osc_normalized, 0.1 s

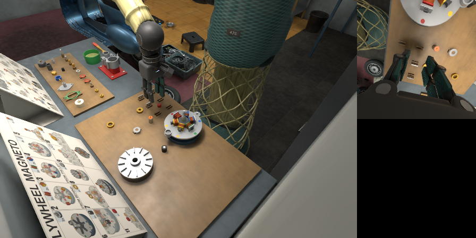R 598 -162 110, 1 1 -100, 94 -33 0, 40. Base. Camera 1115 207 655, -60 -30 -74, -48 88 3

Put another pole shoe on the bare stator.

[-0.040, -0.134, -0.051, 0.000, 0.000, 0.000, 0.28, 0.000, 0.000, 0.000]
